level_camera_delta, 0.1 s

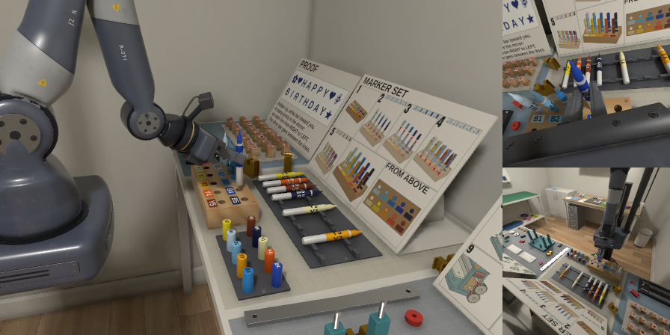R -24 312 759, 76 50 42, 48 0 -88, 14. Base. Camera 441, 1 41 91, 100 -2 0

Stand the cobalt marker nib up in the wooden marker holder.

R499502500500500500486 B500500500
